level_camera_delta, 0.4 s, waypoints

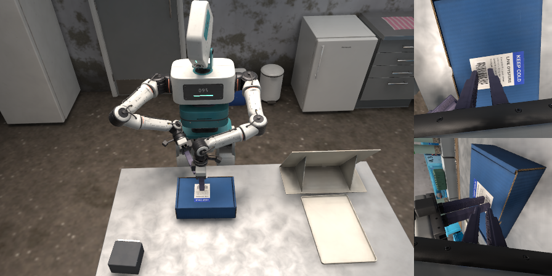R -84 1198 1107, 41 48 -77, 0 85 53, 13. L -50 1237 1044, 0 100 -1, 0 -1 -100, 22. Base. Camera 1333, -1 66 75, 100 2 0

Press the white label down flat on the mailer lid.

R465468505539535503543 L537457500501500500532 B500500500
